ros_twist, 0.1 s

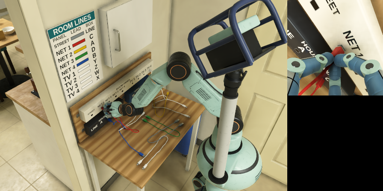R 626 209 209, 87 0 -50, 25 -87 43, 3, tips 0 -11 146, 6 4 145, -9 5 146. Base. Camera -186 913 1200, 46 -61 -64, -80 -60 -1

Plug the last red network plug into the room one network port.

twist: {linear: {x: 0.015, y: -0.002, z: 0.011}, angular: {x: 0.00, y: 0.00, z: 0.00}}
gripper: {position: 0.000}
thumb: {thumb_x: 0.000, thumb_y: 0.000, thumb_z: 0.000}
index: {index_x: 0.000, index_y: 0.000, index_z: 0.000}
middle: {middle_x: 0.000, middle_y: 0.000, middle_z: 0.000}
cmd_vel: {linear: {x: 0.000, y: 0.000}, angular: {z: 0.00}}
